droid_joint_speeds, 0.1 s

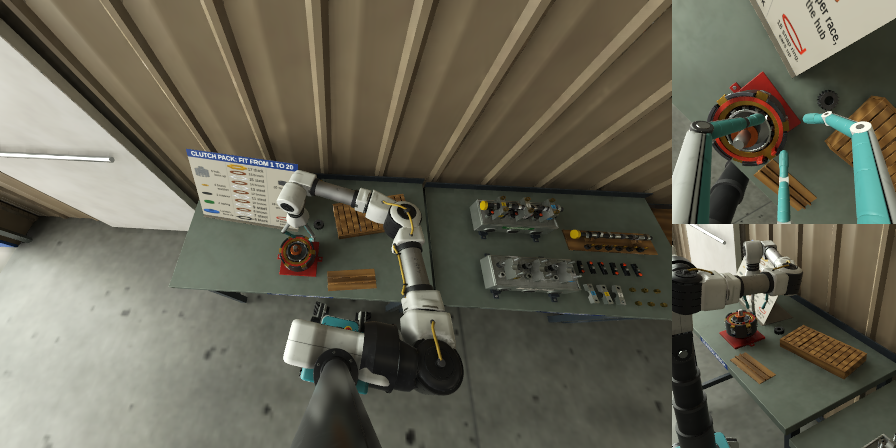R joints 81 -7 -88 76 -100 91 -39, 411 230 149, 0 -1 -100, 52 -86 1, 67, tips 0 -40 199, 35 20 199, -35 20 199. Torso joints 464. Base. Camera 39 11 1117, 42 8 -91, 20 -98 0

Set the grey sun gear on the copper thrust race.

[-0.10, 0.10, -0.03, -0.53, -0.01, -0.23, -0.75, 0.61, 0.000, 0.000, 0.000, 0.000, 0.000, 0.000, 0.000, 0.000, 0.000, 0.000, 0.000, 0.000, 0.00]
